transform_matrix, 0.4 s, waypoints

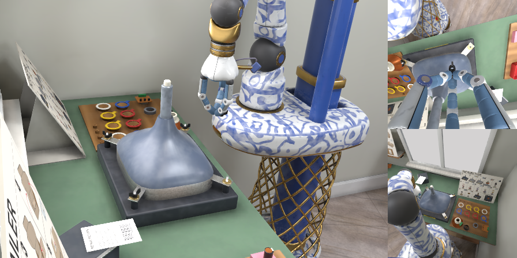R 340 230 240, 0 -1 -100, 69 72 -1, 0, tips 0 -8 146, 7 4 147, -5 3 145. Base. Camera 819 1152 711, -37 -81 -46, -92 38 8
matrix: -0.724 0.690 -0.003 0.340 0.690 0.724 -0.005 0.230 -0.002 -0.005 -1.000 0.240; gripper: 0.000; thumb: 0.000 -0.008 0.146; index: 0.007 0.004 0.147; middle: -0.005 0.003 0.145
base: 0.000 0.000 0.000

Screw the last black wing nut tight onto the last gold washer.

matrix: -0.724 0.690 -0.004 0.341 0.690 0.724 0.005 0.299 0.006 0.001 -1.000 0.166; thumb: 0.000 0.003 0.140; index: -0.006 -0.008 0.138; middle: 0.004 -0.001 0.140
